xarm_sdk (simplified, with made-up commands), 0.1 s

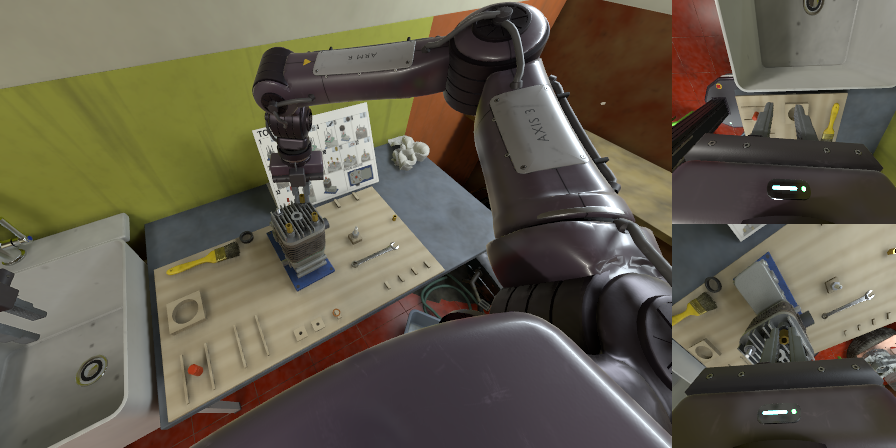R 549 -167 1041, 0 0 -100, -39 -92 0, 12. L 477 362 1052, 0 0 -100, 99 -13 0, 30. Base. Head -28 52. Camera 124 -34 1497, 54 -29 -79, -47 -88 0
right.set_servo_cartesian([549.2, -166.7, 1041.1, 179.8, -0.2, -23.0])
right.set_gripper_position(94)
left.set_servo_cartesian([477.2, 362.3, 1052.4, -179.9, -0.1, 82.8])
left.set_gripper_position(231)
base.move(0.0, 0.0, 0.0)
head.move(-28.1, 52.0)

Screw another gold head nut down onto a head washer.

right.set_servo_cartesian([547.9, -166.4, 1041.5, 179.8, -0.2, -22.8])
right.set_gripper_position(210)
left.set_servo_cartesian([476.9, 362.4, 1052.6, -180.0, -0.1, 82.8])
base.move(-0.2, 0.0, 0.0)
